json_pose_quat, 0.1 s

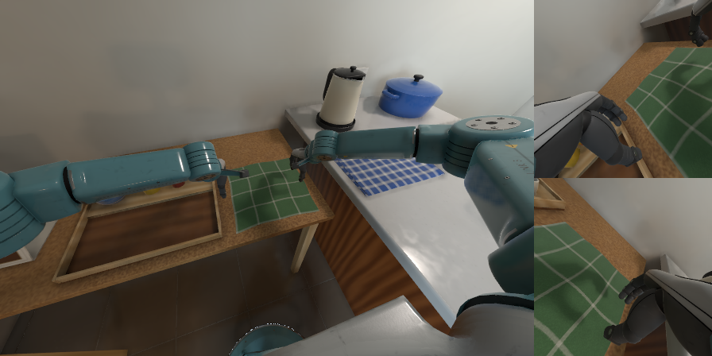R 594 -283 58, -1 0 -100, 100 -3 -1, 54, tips 15 12 125, 21 81 126, 4 82 125. L 565 -1 108, -2 0 -100, -100 9 2, 54, tips 15 -13 125, 21 -81 125, 4 -81 125. Base. Head -18 47. Camera 164 -24 551, 65 -21 -73, -30 -95 0
{"right": {"position": [0.594, -0.283, 0.058], "rotation": [0.006, -0.717, -0.697, 0.005], "gripper": 0.054, "thumb": [0.015, 0.012, 0.125], "index": [0.021, 0.081, 0.126], "middle": [0.004, 0.082, 0.125]}, "left": {"position": [0.565, -0.001, 0.108], "rotation": [0.006, 0.675, -0.737, -0.009], "gripper": 0.054, "thumb": [0.015, -0.013, 0.125], "index": [0.021, -0.081, 0.125], "middle": [0.004, -0.081, 0.125]}, "base": [0.000, 0.000, 0.000], "head": [-0.306, 0.821]}

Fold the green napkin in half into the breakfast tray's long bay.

{"right": {"position": [0.594, -0.283, 0.052], "gripper": 0.055}, "left": {"position": [0.591, -0.039, 0.091], "rotation": [0.004, 0.691, -0.723, -0.005], "gripper": 0.055, "thumb": [0.015, -0.012, 0.125], "index": [0.021, -0.082, 0.125]}}
